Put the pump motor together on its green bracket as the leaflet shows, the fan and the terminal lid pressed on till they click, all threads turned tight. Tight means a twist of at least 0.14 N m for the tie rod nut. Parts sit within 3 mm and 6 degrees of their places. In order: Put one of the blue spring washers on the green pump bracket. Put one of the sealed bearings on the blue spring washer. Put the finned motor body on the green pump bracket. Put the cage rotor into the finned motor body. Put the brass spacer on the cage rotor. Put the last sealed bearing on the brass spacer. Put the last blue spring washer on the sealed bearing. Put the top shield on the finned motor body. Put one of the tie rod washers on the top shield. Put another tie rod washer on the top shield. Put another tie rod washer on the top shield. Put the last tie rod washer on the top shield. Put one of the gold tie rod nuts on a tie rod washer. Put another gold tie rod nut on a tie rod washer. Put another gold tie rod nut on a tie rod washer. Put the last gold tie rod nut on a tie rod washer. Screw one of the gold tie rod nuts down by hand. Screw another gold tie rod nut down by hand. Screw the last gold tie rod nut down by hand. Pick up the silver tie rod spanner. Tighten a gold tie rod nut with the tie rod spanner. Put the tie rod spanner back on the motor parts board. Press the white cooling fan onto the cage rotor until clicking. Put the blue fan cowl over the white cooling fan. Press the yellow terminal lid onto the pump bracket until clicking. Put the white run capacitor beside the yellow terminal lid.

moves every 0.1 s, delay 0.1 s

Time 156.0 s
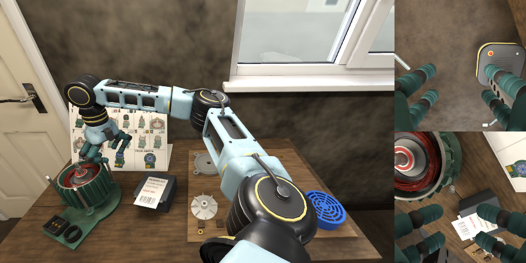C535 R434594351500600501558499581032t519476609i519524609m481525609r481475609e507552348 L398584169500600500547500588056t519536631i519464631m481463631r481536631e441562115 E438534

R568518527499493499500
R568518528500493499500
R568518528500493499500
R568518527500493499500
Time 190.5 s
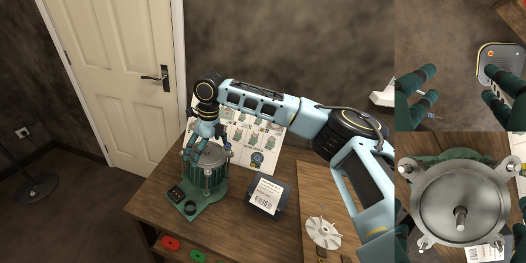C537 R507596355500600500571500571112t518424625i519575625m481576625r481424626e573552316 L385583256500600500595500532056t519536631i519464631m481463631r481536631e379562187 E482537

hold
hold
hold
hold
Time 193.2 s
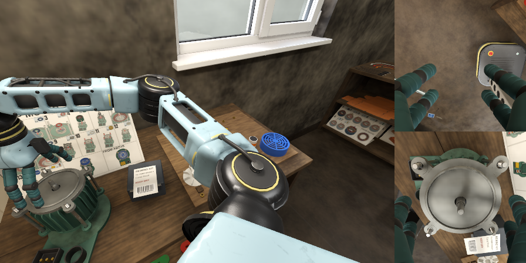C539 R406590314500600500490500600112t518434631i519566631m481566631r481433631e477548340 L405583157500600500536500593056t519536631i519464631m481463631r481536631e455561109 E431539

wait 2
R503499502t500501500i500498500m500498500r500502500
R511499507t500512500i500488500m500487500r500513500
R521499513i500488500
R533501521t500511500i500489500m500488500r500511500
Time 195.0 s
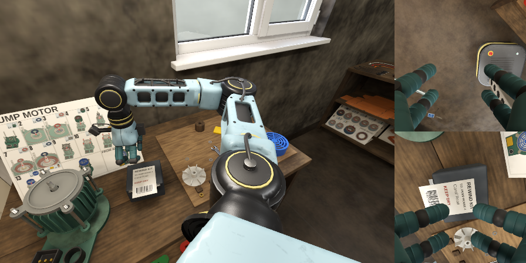C539 R451601343499600500488500599021t519482609i519519609m481518609r481481609e525555353 L406583157500600500535500594056t519536631i519464631m481463631r481536631e455561109 E431539

R551516532t500504498i500496497m500496497r500504497
R551516532t500501500i500499500m500499500r500501500e548502483
R551516532t500503498i500494497m500495497r500505497e546503481
R551516531t500505497i500491495m500491495r500509495e542502480
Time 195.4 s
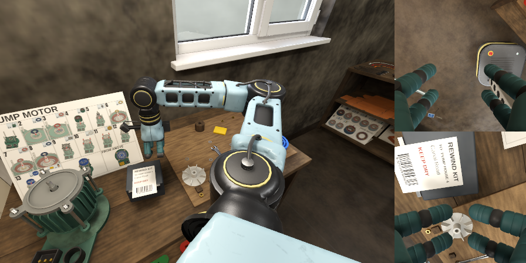C539 R467606354500600500487500599015t519485608i519516608m481516608r481484608e542555349 L406582157500600500535500594056t519536631i519464631m481463631r481536631e455561109 E431539

R551516531t500499501i500500501m500500501r500500501e539502479
R551516531500499500500m500503503
R551517531
R551516531
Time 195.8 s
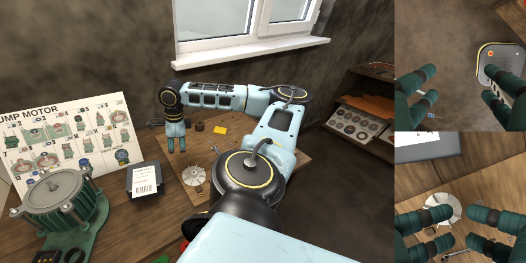C539 R481611363500600500487500599012t519486608i519513607m481513607r481487607e555555342 L405582157500600500535500594056t519536631i519464631m481463631r481536631e455561109 E431539

R551516531
R551516531
R551516531e518500483
R551516531501499499500e516503485
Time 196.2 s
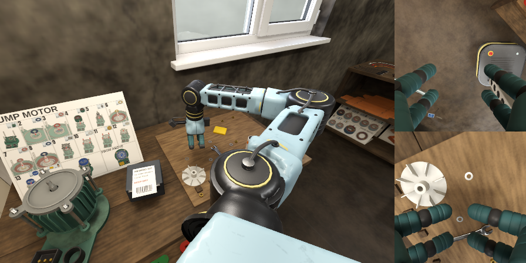C539 R499617374499600499486500599015t519484609i519515609m481515609r481484609e563555335 L405582157500600500535500594056t519536631i519464631m481463631r481536631e455561109 E431539

R551516531
R551516531
R551516532
R551516532
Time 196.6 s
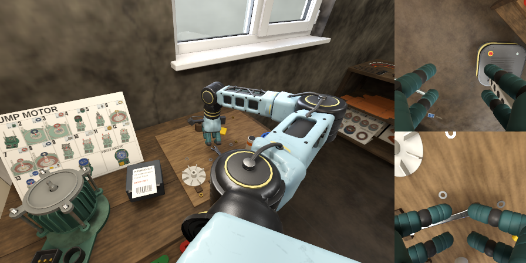C539 R513622383500600499485500599015t519484609i519515609m481515609r481484609e567556331 L405582157500600500535500594056t519536631i519464631m481463631r481536631e454561109 E431539

R550516531
R546515529500499500500
R541513525
R528508517
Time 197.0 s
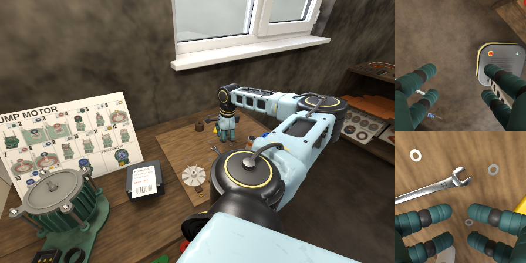C539 R530628394499600499484501599015t519484609i519515609m481515609r481484609e568556330 L405582157500600500535500594056t519536631i519464631m481463631r481536631e454561109 E431539

R516504509
R506501503
hold
hold
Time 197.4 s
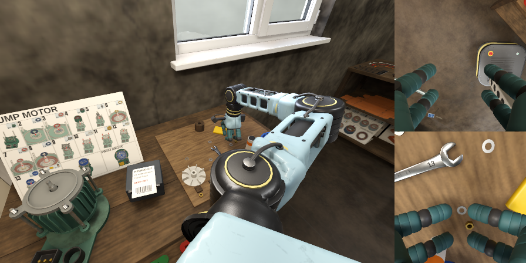C539 R536629398500600499484501599015t519484609i519515609m481515609r481484609e567556331 L405582157500600500535500594056t519536631i519464631m481463631r481536631e454561109 E431539

hold
hold
hold
R498500499
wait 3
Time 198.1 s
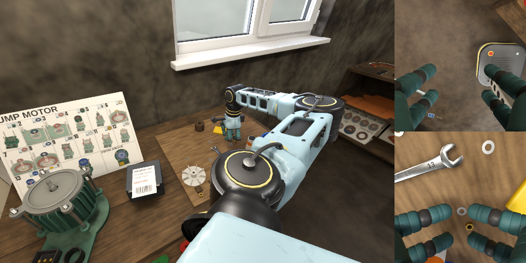C539 R535630398500600499484501599015t519484609i519515609m481515609r481484609e567556331 L405582157500600500535500594056t519536631i519464631m481463631r481536631e454561109 E431539

hold
R499510500501500500500
R497520501e496507504
R497529501
R498531500
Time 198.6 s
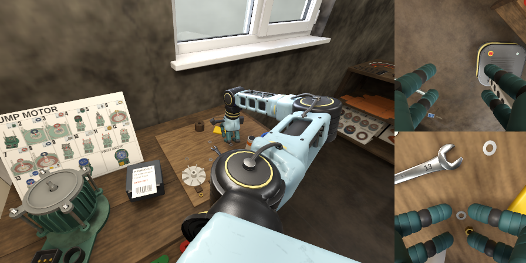C539 R534633398500600500484500599015t519484609i519515609m481515609r481484609e567557331 L405582157500600500535500594056t519536631i519464631m481463631r481536631e454561109 E431539

R500527500
R500519499
R500511499
hold
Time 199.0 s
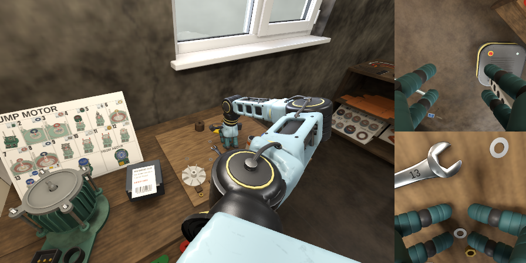C539 R534641398500600500484500599015t519484609i519515609m481515609r481484609e565559333 L405582157500600500535500594056t519536631i519464631m481463631r481536631e454561109 E431539

hold
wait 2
Rt500505500i500495500m500495500r500505500
hold
Rt500505500
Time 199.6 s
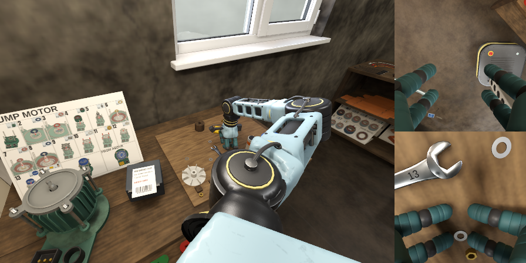C539 R534642398500600500484500599013t519486609i519514609m481515609r481485609e565559334 L405582157500600500535500594056t519536631i519464631m481463631r481536631e454561109 E431539

Rt500505500i500495500m500495500r500504500
Rt500505501r500504501
Rt500505500i500495500m500501500r500500501
Rt500500499i500499500m500499499r500501499
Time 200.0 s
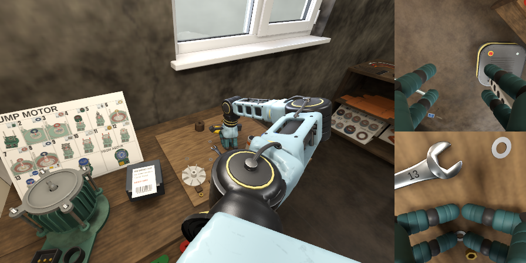C539 R534642398500600500484500599000t519493609i519508609m481511609r481489609e565559334 L405582157500600500535500594056t519536631i519464631m481463631r481536631e454561109 E431539

Rt500500498i500498498m500496497r500503497
hold
Rt500501499
Rr500504498
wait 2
E508502
E530505
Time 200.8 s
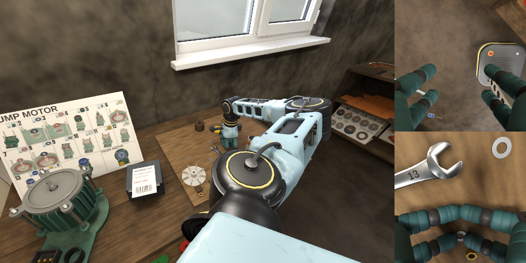C539 R534642398500600500484500599000t519493608i519507608m481511609r481489609e565559334 L405582157500600500535500594056t519536631i519464631m481463631r481536631e454561109 E431539

E562510
E595515
E620519
E631521
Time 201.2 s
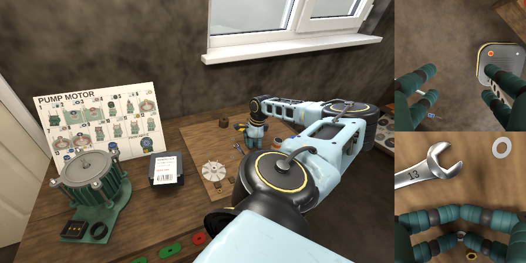C541 R569641387500600500505500600000t519493608i519507608m481511609r481489609e586558318 L393581179500600500554500584056t519536631i519464631m481463631r481536631e430560122 E443541

E626520
E606517
E574512
hold
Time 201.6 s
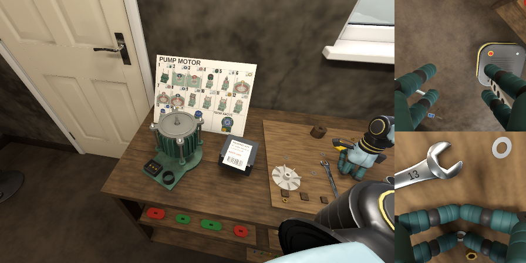C546 R641639330500600500556500583000t519493608i519507608m481511609r481489609e619556262 L382580242500600500590500544056t519536631i519464631m481463631r481536631e385558174 E474546

hold
hold
hold
hold
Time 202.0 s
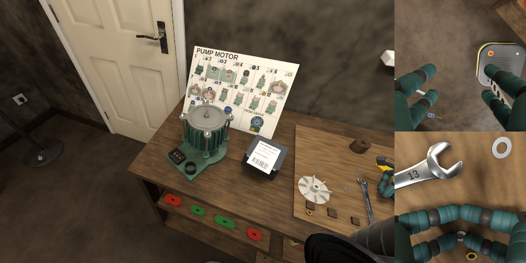C547 R654639309500600500567500574000t519493608i519507608m481511609r481489609e623556245 L385579259500600500595500531056t519536631i519464631m481463631r481536631e379558190 E482547

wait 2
R500497500m500497499r500503499
R499494500
R495490501500498500500
R490488501500496499500m500497498r500503498
R482488503500493500500
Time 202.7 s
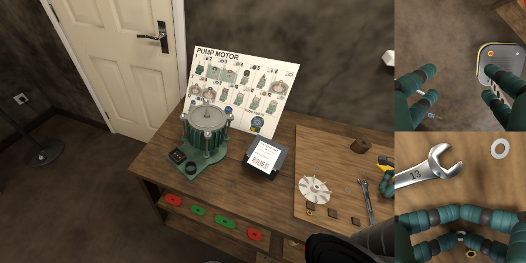C547 R653638309500600500567500574000t519493608i519507608m481511609r481489609e623555244 L385579259500600500595500531056t519536631i519464631m481463631r481536631e378558190 E482547

R474488504500491500500
R466488506500488500500
R460487507500486500500e499497493
R452485509500483500500e499498494
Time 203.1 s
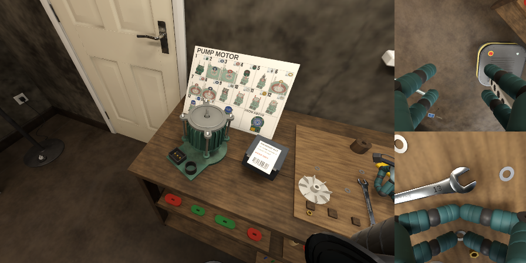C547 R648634310501600500561499579000t519493608i519507608m481511609r481489609e622554242 L385579259500600500595500531056t519536631i519464631m481463631r481536631e378558190 E482547

R446483510500481501500e500498496
R440481512500479501500e500498499
R435480512500477501500e501499504
R432479513500476501500
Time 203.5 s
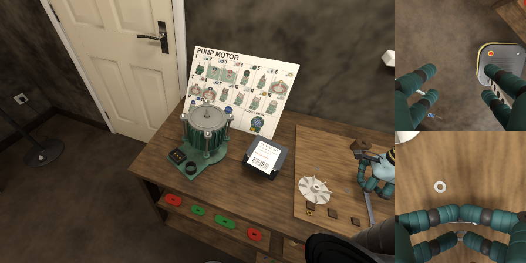C547 R630629314501600500543499590000t519493608i519507608m481511609r481489609e622553240 L385579259500600500595500531056t519536631i519464631m481463631r481536631e378558190 E482547

R431479512500475501500
R431479513500475501500
R430479513500475501500
R430479513499475501500
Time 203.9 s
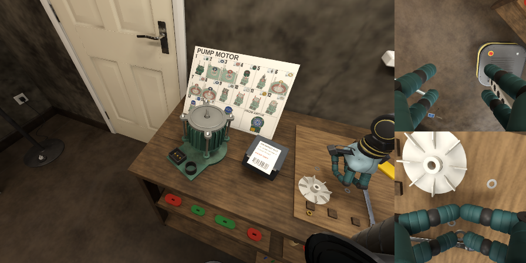C547 R609622318501600501517499599000t519493608i519507608m481511609r481489609e623552244 L385579259500600500595500531056t519536631i519464631m481463631r481536631e379558190 E482547

R430479513499475501500e502503539
R430479513499475501500e499504545
R430479512500476501500e496504550
R430479511500476501500
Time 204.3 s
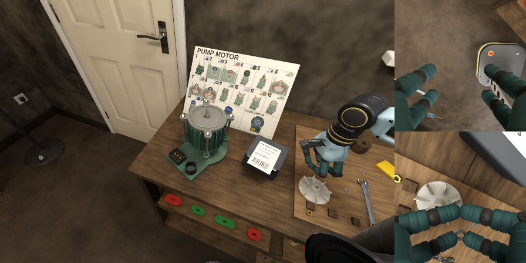C547 R587616322501600500490500599000t519493608i519507608m481511609r481489609e623553255 L385579259500600500595500531056t519536631i519464631m481463631r481536631e379558190 E482547

R430479511500475501500
R430479510500475501500
R430479509500475501500
R430479508500475501500
